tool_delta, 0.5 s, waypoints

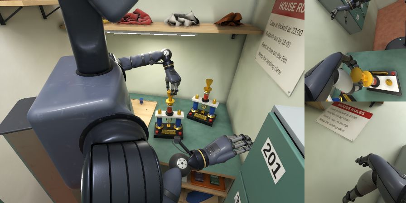R 293 465 379, 81 54 22, 52 -84 14, 96, tips 15 -12 123, 21 106 124, 4 106 125, -13 107 122, -28 104 102. L 107 479 831, 0 100 0, -41 0 91, 38, tips 16 -20 124, 24 -73 125, 6 -74 125, -10 -41 57, -22 -41 51. Base. Camera 1602, -1 55 83, 100 1 0

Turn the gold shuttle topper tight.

R500500501t500500500i500500500m500500500r500500500l500500500 L498499499500500517485t498487498i499506499m500506499r499499499l500499500 B500500500
